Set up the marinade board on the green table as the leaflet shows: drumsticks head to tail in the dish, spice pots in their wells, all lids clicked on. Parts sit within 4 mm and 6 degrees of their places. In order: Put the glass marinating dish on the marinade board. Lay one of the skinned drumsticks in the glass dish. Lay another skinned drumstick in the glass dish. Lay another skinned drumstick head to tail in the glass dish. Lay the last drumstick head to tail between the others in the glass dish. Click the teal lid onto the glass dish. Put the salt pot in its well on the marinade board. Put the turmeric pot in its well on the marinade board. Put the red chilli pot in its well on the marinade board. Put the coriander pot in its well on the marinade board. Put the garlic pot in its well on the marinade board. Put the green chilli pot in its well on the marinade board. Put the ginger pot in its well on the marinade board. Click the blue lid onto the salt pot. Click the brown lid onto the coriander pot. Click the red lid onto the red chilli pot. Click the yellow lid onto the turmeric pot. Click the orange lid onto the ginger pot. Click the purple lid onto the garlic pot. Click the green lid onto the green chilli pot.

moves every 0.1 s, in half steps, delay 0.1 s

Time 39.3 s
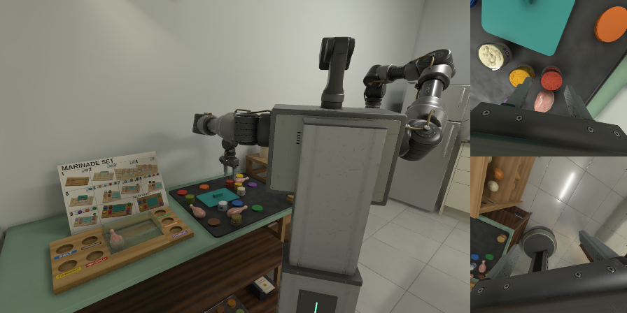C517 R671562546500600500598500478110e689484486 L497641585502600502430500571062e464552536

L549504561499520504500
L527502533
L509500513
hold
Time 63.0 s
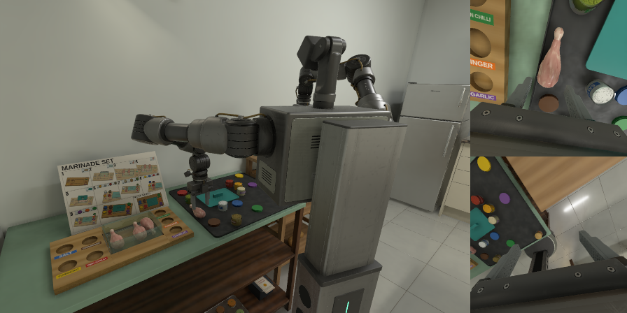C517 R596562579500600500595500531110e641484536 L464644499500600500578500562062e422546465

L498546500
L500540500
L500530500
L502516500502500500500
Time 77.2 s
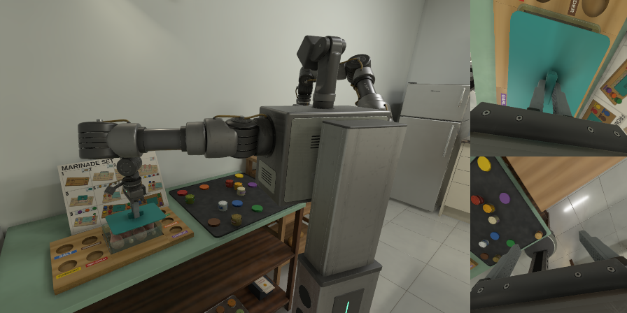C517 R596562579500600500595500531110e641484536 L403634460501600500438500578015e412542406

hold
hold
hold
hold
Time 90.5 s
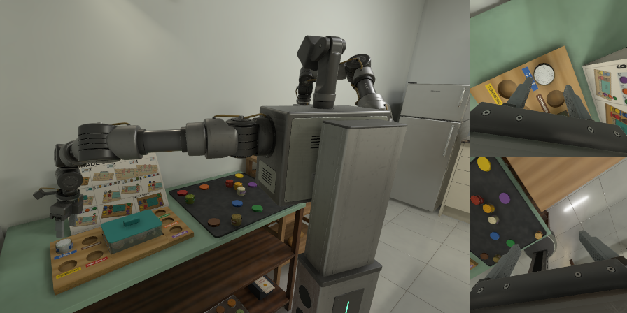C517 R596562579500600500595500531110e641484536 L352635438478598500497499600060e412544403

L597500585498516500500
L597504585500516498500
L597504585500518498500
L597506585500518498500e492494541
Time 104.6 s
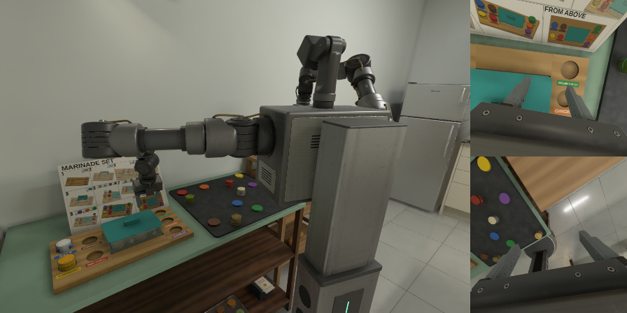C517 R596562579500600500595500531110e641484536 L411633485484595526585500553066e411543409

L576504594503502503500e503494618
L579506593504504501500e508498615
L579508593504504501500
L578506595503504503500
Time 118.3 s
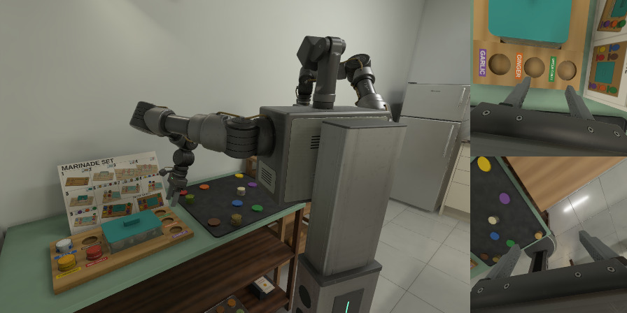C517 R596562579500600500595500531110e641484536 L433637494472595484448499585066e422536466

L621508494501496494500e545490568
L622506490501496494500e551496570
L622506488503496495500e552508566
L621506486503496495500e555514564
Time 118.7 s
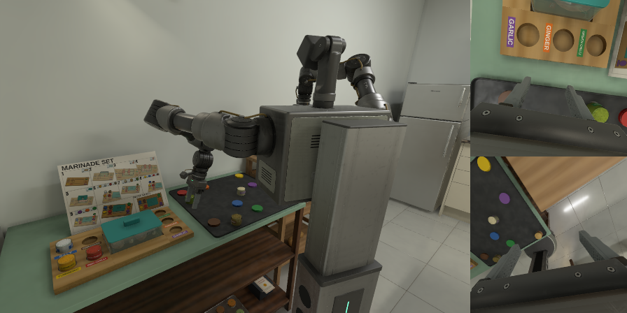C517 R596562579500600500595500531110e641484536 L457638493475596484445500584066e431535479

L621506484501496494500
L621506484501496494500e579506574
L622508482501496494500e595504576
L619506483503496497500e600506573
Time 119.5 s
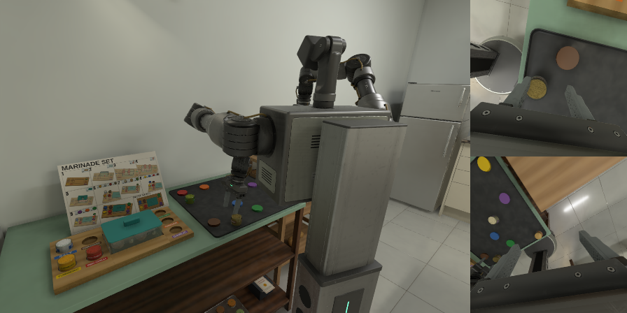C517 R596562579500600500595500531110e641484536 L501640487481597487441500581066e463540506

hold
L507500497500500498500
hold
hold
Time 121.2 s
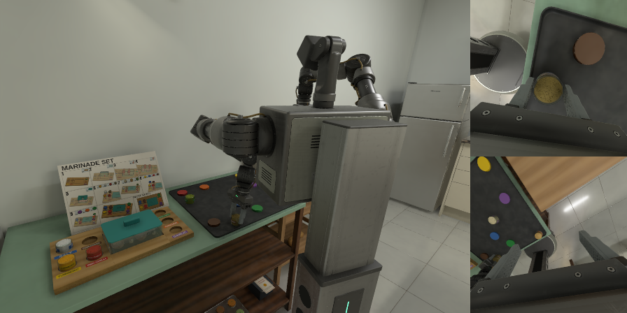C517 R596562579500600500595500531110e641484536 L506652486482598487440500580049e469552508

hold
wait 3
L492480500
L479460501500502500500
L447452508500506500500e445444481
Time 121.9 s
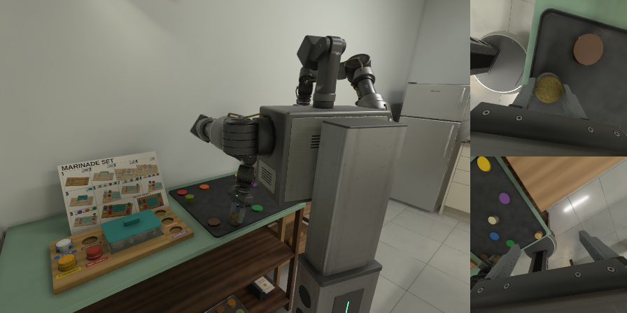C517 R596562579500600500595500531110e641484536 L505650486482598487440500580049e469552508

L415458513500510500500e415444461
L389466517500510500500e397448442
L380472519500512500500e392456429
L380480519500512500500e401460425
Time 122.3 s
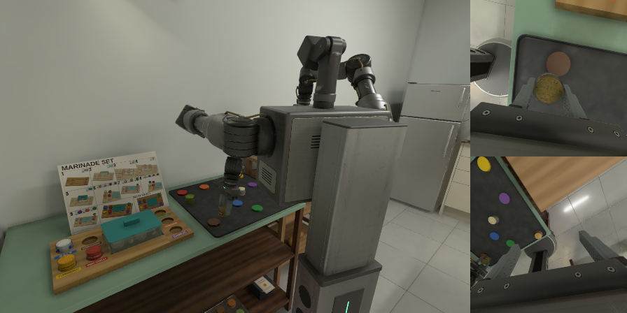C517 R596562579500600500595500531110e641484536 L489643489482598488445500584049e455541501

L382482519500512500500
L382480519500512500500
L383484515500512500500
L382482513501512502500
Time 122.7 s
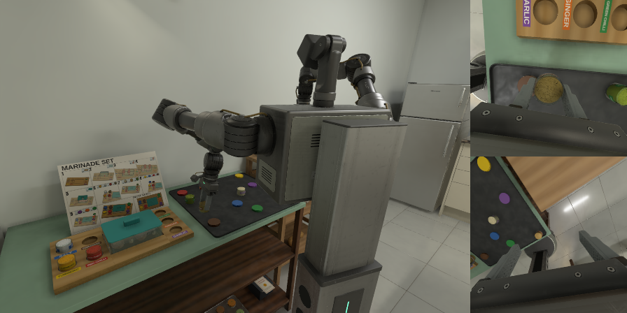C517 R596562579500600500595500531110e641484536 L466639492482598489452501588049e436535486

L381482507501514502500
L381480500501514502500
L380480494500514500500e444500400
L382480484500514500500e452502400
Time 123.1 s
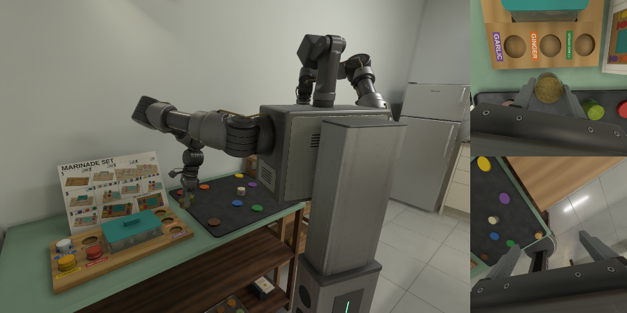C517 R596562579500600500595500531110e641484536 L446636493480598491459500591049e424531468

L382480476500514500500e458498400
L386480469501514502500e468494410
L388480463500512502500e469506404
L394482454500512502500e473516399
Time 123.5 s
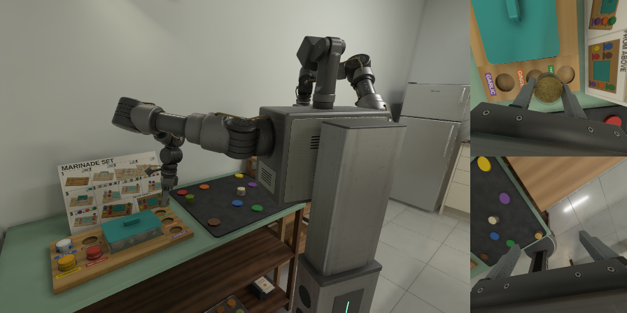C517 R596561579500600500595500531110e641484536 L421632488480598493469500595049e416531449

L396482446500514500500e479516398
L397480439500514500500
L401482433500514502500
L406482428500512502500
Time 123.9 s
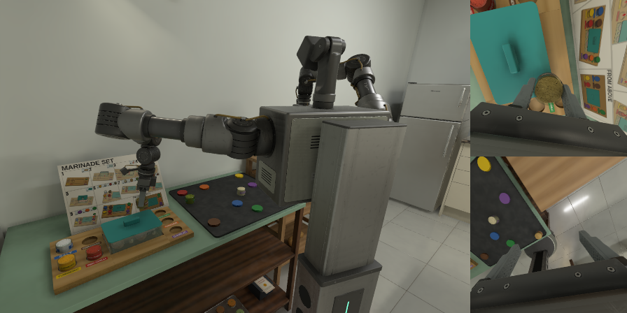C517 R596562579500600500595500531110e641484536 L401629478480598495477500597049e411533430

L408482427500512502500
L409482425500512500500
L409484423500512502500
L407484422500512502500
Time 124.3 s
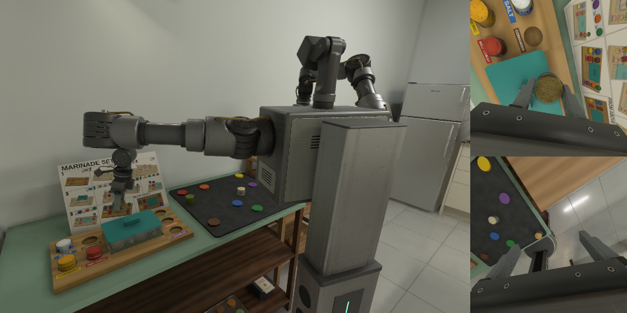C517 R596562579500600500595500531110e641484536 L383626464479598497485500599049e411537413

L411488425500512502500
L416502431500512500500
L429522442500510502500
L457560465500506502500
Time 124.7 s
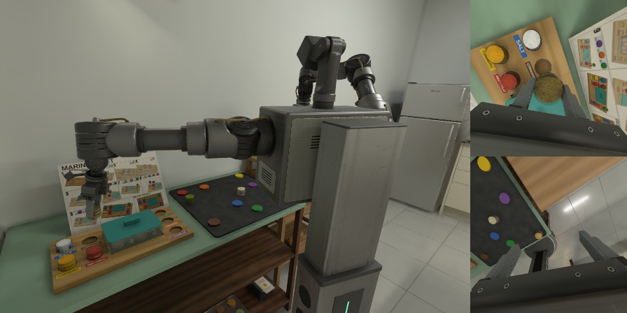C517 R596562579500600500595500531110e641484536 L367625449479598498493500600049e413541402

L483590486
L498592500
Re502500500 L503574503e496518524
L503542503
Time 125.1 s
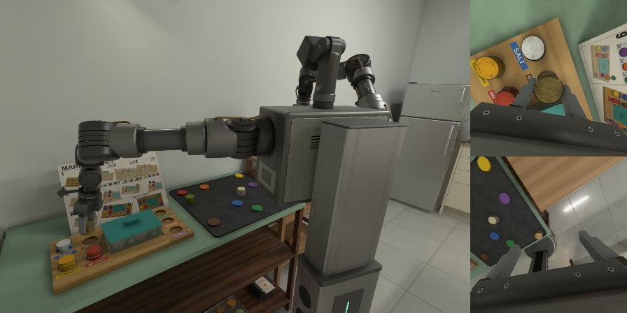C517 R596562579500600500595500531110e641484536 L363640446478598498495501600049e412543405

hold
hold
hold
hold
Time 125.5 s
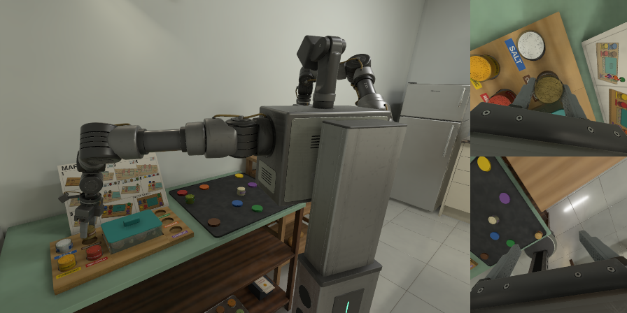C517 R596562579500600500595500531110e641484536 L363644446478598499495500600049e412545407

L501512502
L501524502
L501530502
L502526500
L502522500
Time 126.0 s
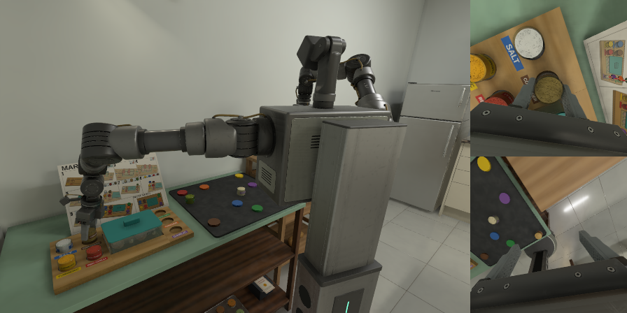C517 R596562579500600500595500531110e641484536 L363648446478598498494500600049e412546409

L502518500
hold
hold
L500504500
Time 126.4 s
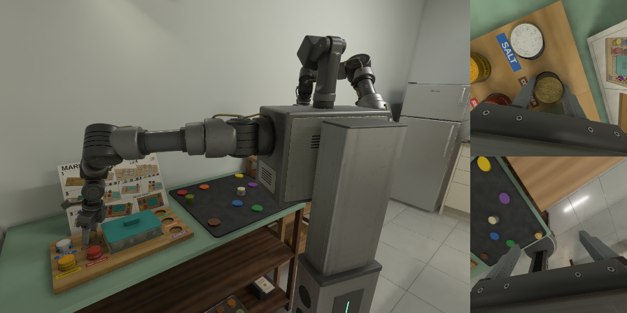C517 R596562579500600500595500531110e641484536 L363651447478598499494500600049e411547410

hold
hold
L500504500500500500511
hold
hold
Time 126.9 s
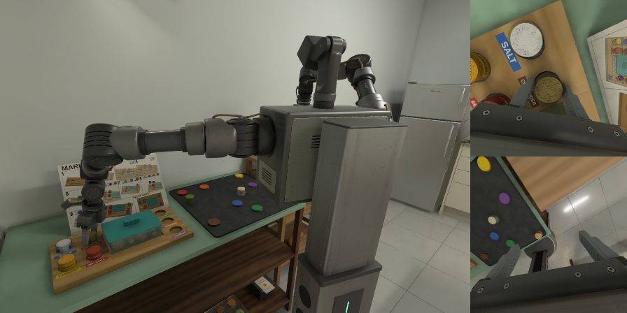C517 R596562579500600500595500531110e641484536 L363651447478598499495500600060e411547410

hold
L502482499
L502454500
L505426505
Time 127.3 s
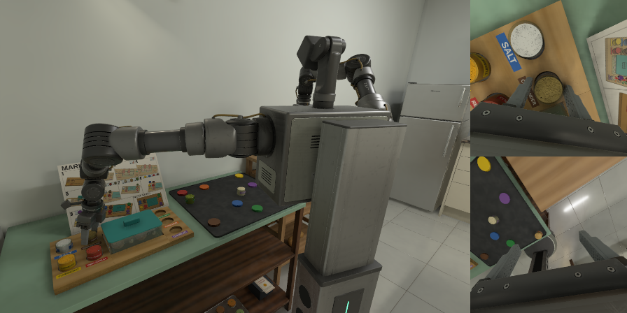C517 R596562579500600500595500531110e641484536 L363650447478598499495500600060e411547410

L515410516500500498500
L534420537
L558452565499500496500
L577482584499500496506
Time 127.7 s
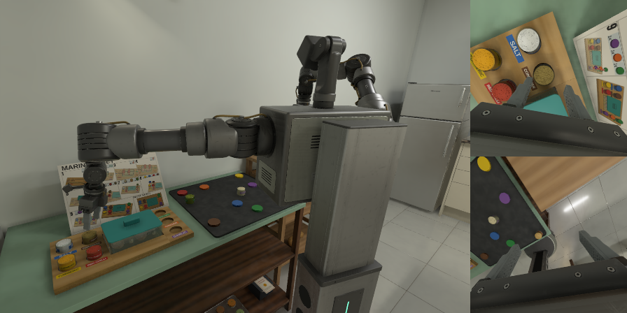C517 R596561579500600500595500531110e641484536 L368635451479598499494499600060e412543404

L585500592499500496500
L589504591499500496500e493492564
L592506588e494490570
L595504584501500494500e500490570
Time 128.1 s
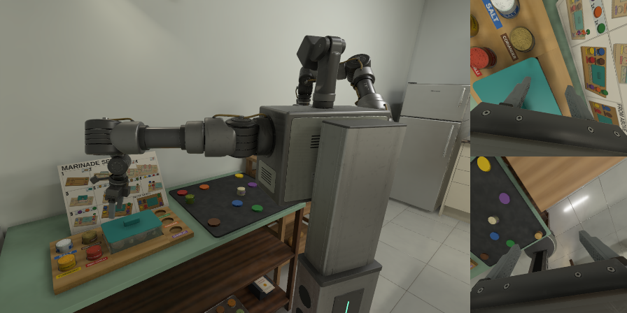C517 R596562579500600500595500531110e641484536 L384634468481598499494500600066e411542414

L598504581501500494500
L601504577
L601506576499502496500
L601506576499500494500
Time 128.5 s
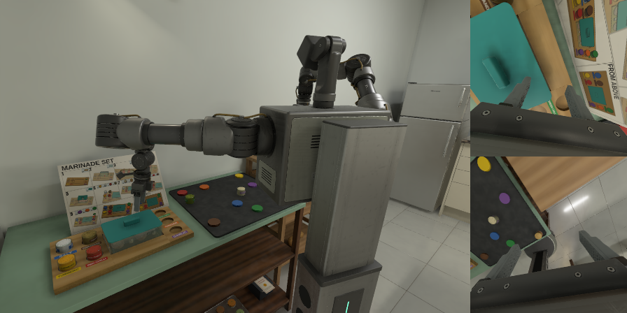C517 R596562579500600500595500531110e641484536 L402635483483599499494500600066e411541428

L601506576e516500590
L604506574501500494500e519498591
L604504572
L604504572501500494500
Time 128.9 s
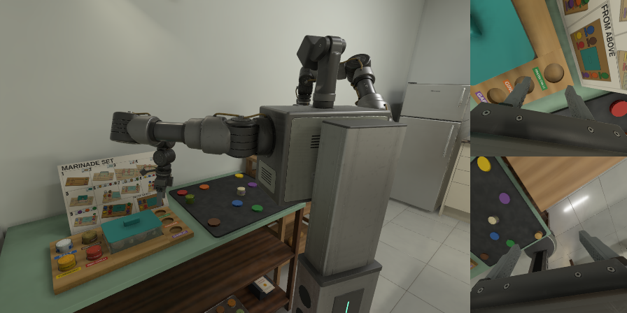C517 R596562579500600500595500531110e641484536 L421636498487599499495500600066e414541445

L604506572
L603506570499500494500
L603506570e551496598
L605504570499500494500e556484600
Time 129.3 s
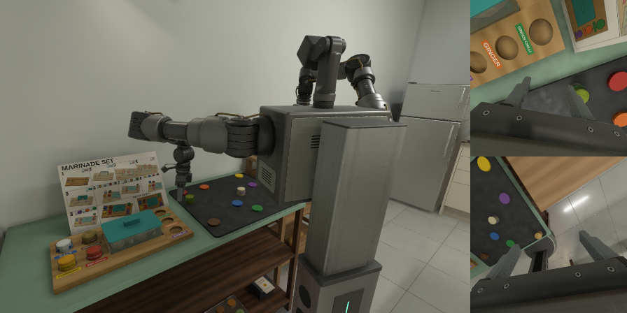C517 R596562579500600500595500531110e641484536 L441637512490599499494500600066e420543463

L605504570e566488596
L605504570501500496500
L605506570501500496500
L605506570501500494500
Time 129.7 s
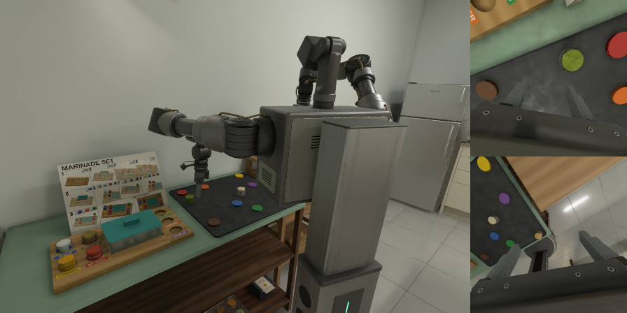C517 R596562579500600500595500531110e641484536 L461638525492600499495500600066e432542481

L603504568
L607504569501500496500
L605504568501500496500e589510566
L607506569501502494500e594510563
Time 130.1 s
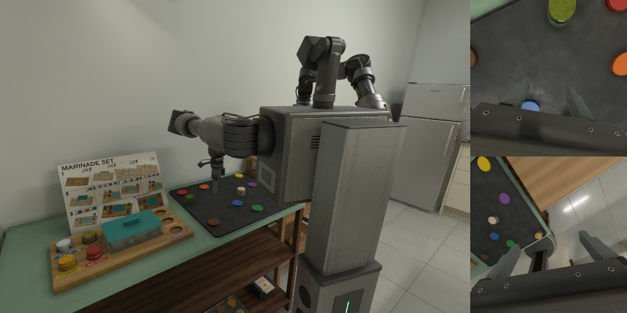C517 R596562579500600500595500531110e641484536 L481639539495600499494500600066e447545495

L605506568e600508557
L605506568501500496500e607510552
L603504568501500496500
L594504562501500496500
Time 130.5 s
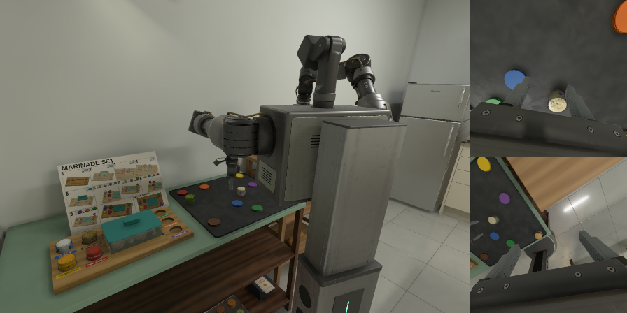C517 R596562579500600500595500531110e641484536 L499640550498600500495500600066e466546507

L578504552501500496500
L550502532
L523500516
hold
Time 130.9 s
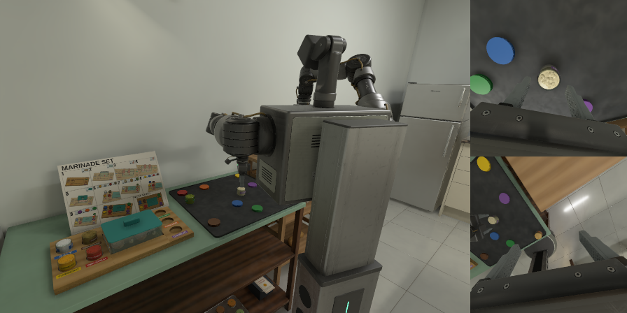C517 R596562579500600500595500531110e641484536 L515641561500600499495501600066e484549513

hold
hold
L499518498
L497538497
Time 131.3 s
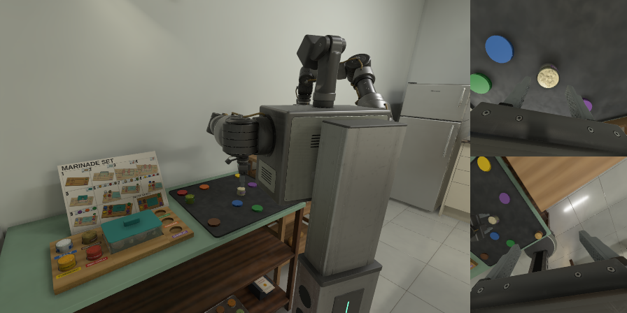C517 R596562579500600500595500531110e641484536 L515641561500600500495500600066e485549513

L495550495
L496546499
L498540500
L500530500
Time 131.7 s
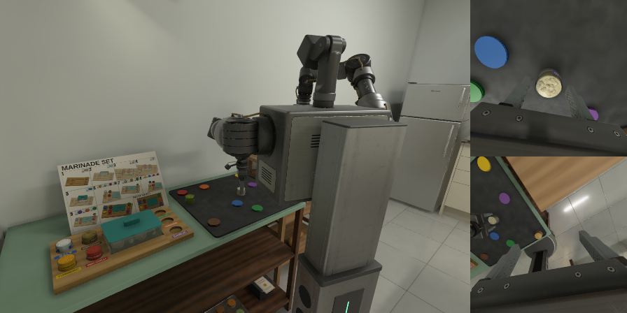C517 R596562579500600500595500531110e641484536 L514649560500600500495500600066e486554513

L502516500
L500506500
hold
L498500500500500500471
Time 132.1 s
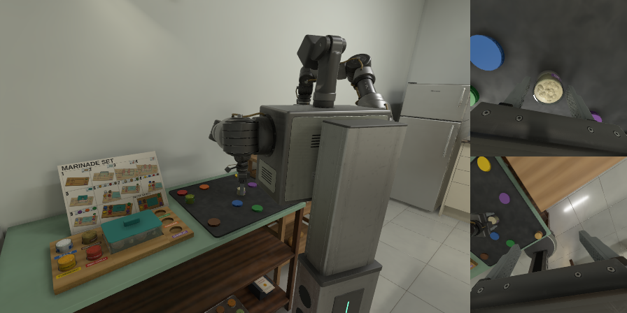C517 R596562579500600500595500531110e641484536 L514653561500600500495500600066e488557513

hold
hold
hold
hold
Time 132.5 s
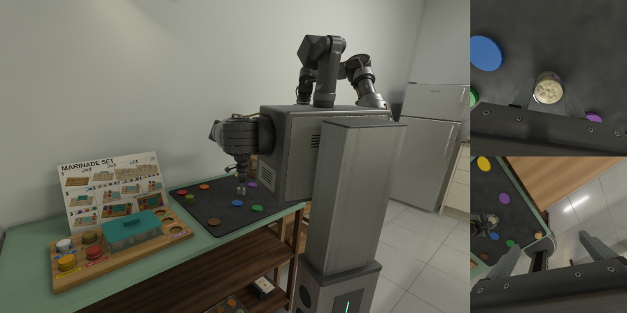C517 R596562579500600500595500531110e641484536 L514653561500600500495500600049e488557513

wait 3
L494480490
L485460478
L461456450
L438468422e383472466
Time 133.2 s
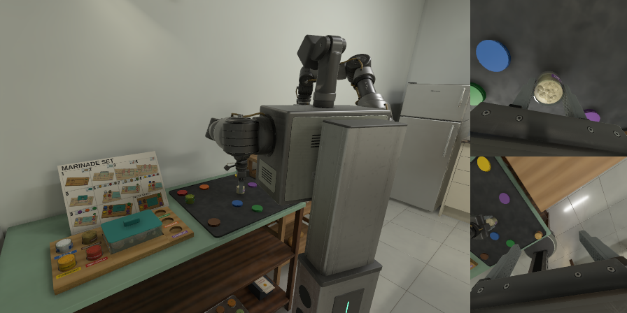C517 R596562580500600500595500531110e641484536 L513650559500600500495500600049e484555512

L423482401e368480450
L422490397e378486444
L424496398e391492441
L423498399e396494434
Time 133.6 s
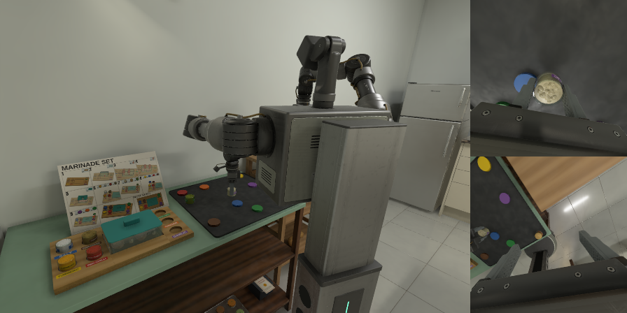C517 R596562579500600500595500531110e641484536 L498645540500600501495499600049e461550504

L423498399e400496427
L424498398e409496425
L424500398e411494417
L423500399500500500500e416492412
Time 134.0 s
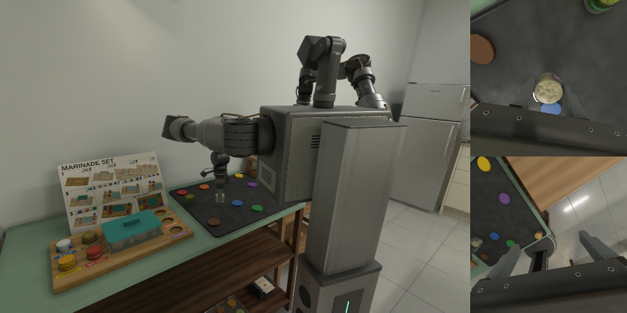C517 R596562579500600500595500531110e641484536 L484645521500600500495500600049e442550490

L423498399
L425498400
L423500399
L422500397
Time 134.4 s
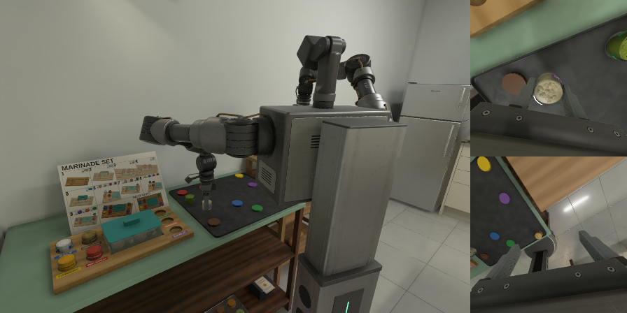C517 R596562579500600500595500531110e641484536 L471645504500600501495499600049e426548473

L423498399
L423498399
L423498399
L425498400
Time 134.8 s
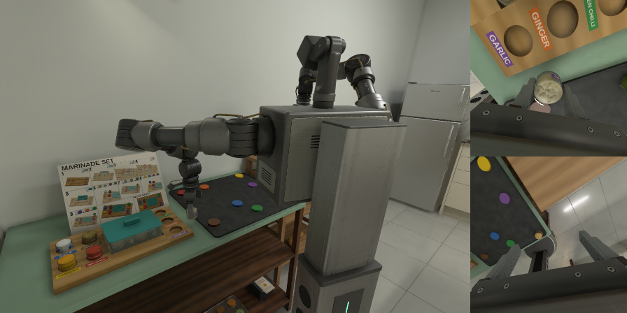C517 R596562579500600500595500531110e641484536 L454645482500600501495500600049e415548449

L437498417
L452498435
L473500465
hold
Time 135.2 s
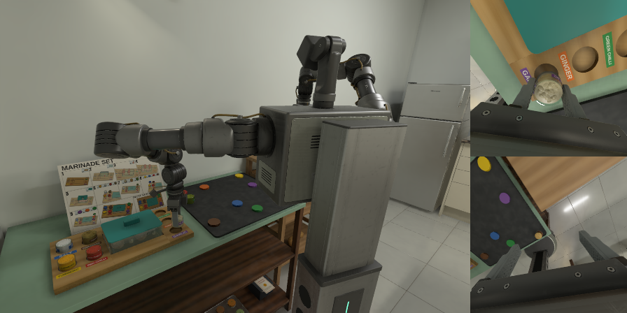C517 R596561579500600500595500531110e641484536 L443644467500600501495499600049e411547425

hold
hold
hold
L498510500e501498506
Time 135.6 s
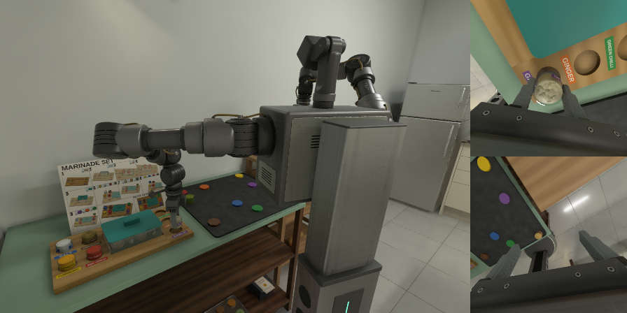C517 R596562579500600500595500531110e641484536 L443645466500600500495500600049e411547423

L498522501498500500500
L498528501
L500524502
L500520500
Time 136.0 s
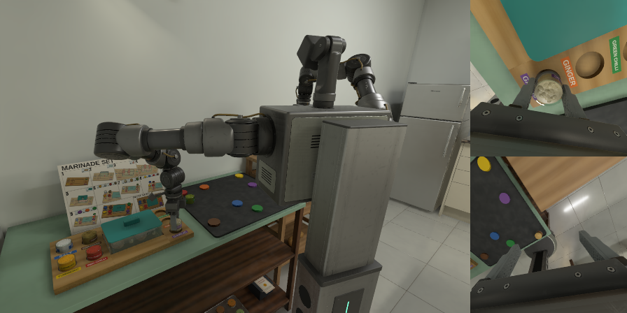C517 R596562579500600500595500531110e641484536 L442649467500600499495501600049e411548425

L500518500
L500512498
hold
hold
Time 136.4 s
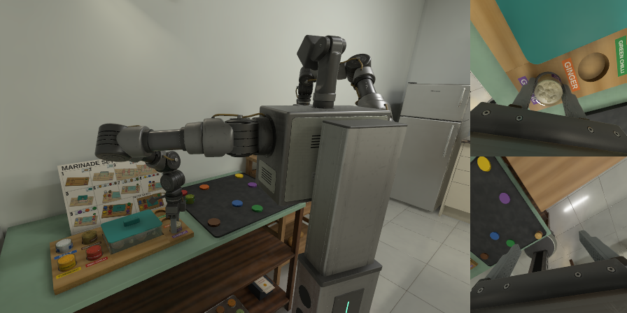C517 R596562579500600500595500531110e641484536 L442652466500600499495501600049e411549426

L502502500500500500511
hold
hold
L500500500
L500494500
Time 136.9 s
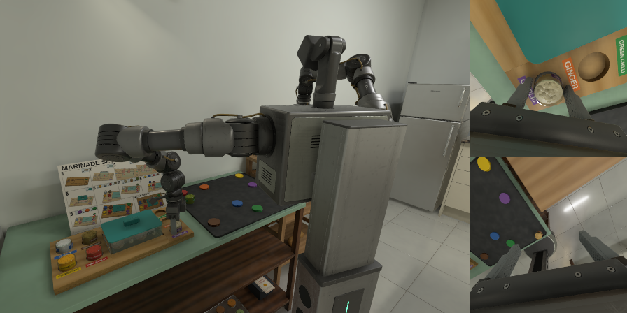C517 R596562579500600500595500531110e641484536 L442652467500600500495500600060e411549426

L500470500
L500444502
L501420513
L503418532
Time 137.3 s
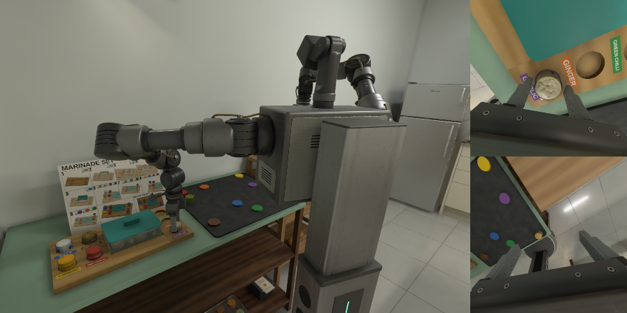C517 R596562579500600500595500531110e641484536 L442647467500600500495500600060e411547424

L505444567e502474554
L505478598500500500506e509484593
L505504618e516490613
L506510623
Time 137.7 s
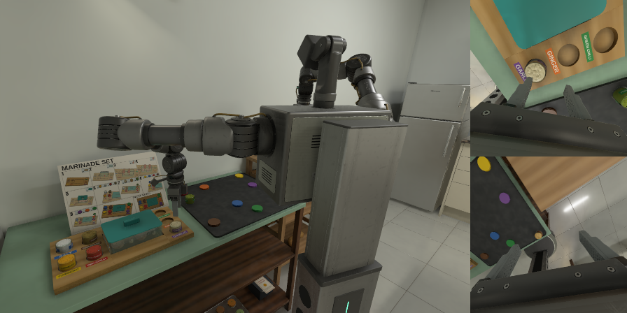C517 R596561579500600500595500531110e641484536 L443636477500600500495500600060e411543432

L506512621
L509510619
L509510619
L506510621
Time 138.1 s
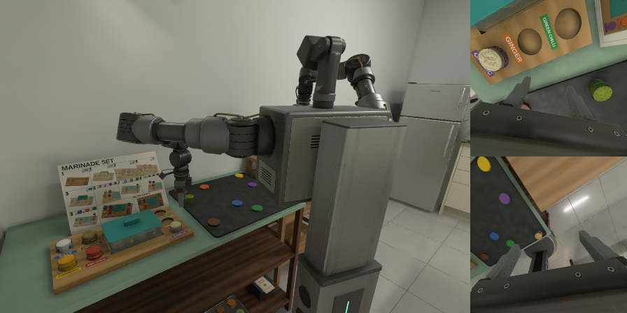C517 R596562579500600500595500531110e641484536 L444638500500600499495501600066e416543453

L506512621
L507510617e556504592
L507508598e553504580
L503504573e543500562
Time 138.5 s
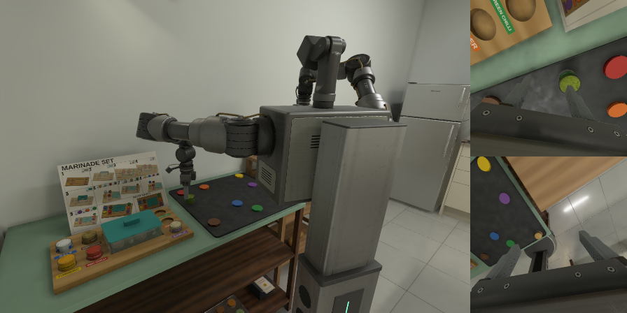C517 R596562579500600500595500531110e641484536 L445640523501600499495501600066e426545472

L501502539e524504530
Le509502514
hold
hold
